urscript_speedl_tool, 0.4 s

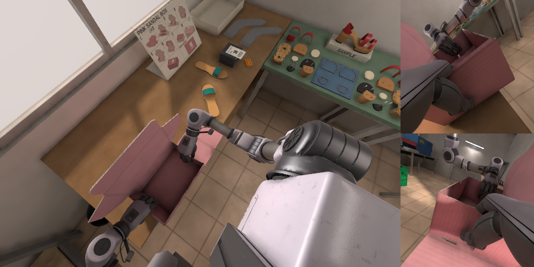R -45 730 142, 8 91 -40, -55 -30 -78, 0, tips 15 39 123, 21 51 124, 5 52 124, -11 53 122, -29 50 110. L -224 732 -78, 8 99 12, -56 15 -81, 14, tips 15 -39 124, 22 -68 125, 5 -69 124, -13 -68 121, -33 -69 109. Base. Camera 1591, 0 93 36, 100 0 0

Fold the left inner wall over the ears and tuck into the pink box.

speedl(in_tool([0.000, 0.000, 0.000, 0.00, 0.00, 0.00]), a=5) # right
rq_move(254) # right
set_thumb([0.000, 0.000, 0.000]) # right
set_index([0.000, 0.000, 0.000]) # right
set_middle([0.000, 0.000, 0.000]) # right
set_ring([0.000, 0.000, 0.000]) # right
set_little([0.000, 0.000, 0.000]) # right
speedl(in_tool([0.000, -0.004, 0.011, -0.55, 0.00, 0.00]), a=5) # left
rq_move(255) # left
set_thumb([-0.001, -0.003, 0.000]) # left
set_index([0.000, 0.004, -0.002]) # left
set_middle([0.000, 0.006, -0.002]) # left
set_ring([0.000, 0.002, -0.002]) # left
set_little([0.000, 0.002, 0.000]) # left
set_base([0.000, 0.000, 0.000])
